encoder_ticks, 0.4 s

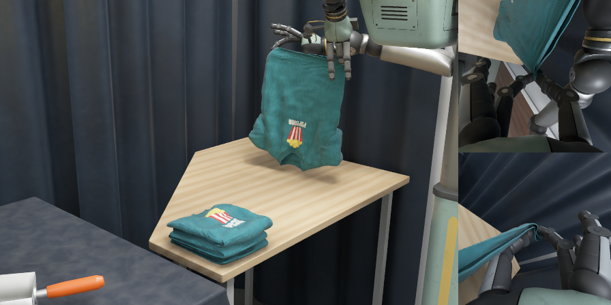R joints -8 34 1 118 -23 -14 67, 613 -239 1139, 90 42 -15, 32 -39 86, 0, tips 0 -8 145, 23 77 145, 0 8 148, -23 78 145. L joints 89 1 -89 112 -62 -17 -52, 362 -225 1143, 10 -53 -84, 34 -77 53, 0, tips 0 10 145, 23 -78 146, 0 -6 149, -23 -77 145. Torso joints 895. Base. Camera -479 1261 1353, 62 -73 -29, -76 -65 1
1962,2429,2065,3387,1781,1893,2816,0,0,-8,145,23,77,145,0,8,148,-23,78,145,3059,2060,1031,3319,1344,1849,1455,0,0,10,145,23,-78,146,0,-6,149,-23,-77,145,895,0,0,2048

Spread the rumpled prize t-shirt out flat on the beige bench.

1968,2399,2012,3364,1811,1857,2744,1,0,21,127,23,78,145,0,-35,116,-23,78,145,3034,2084,997,3333,1351,1831,1433,0,0,-4,139,23,-77,146,0,18,135,-23,-77,145,895,0,0,2048
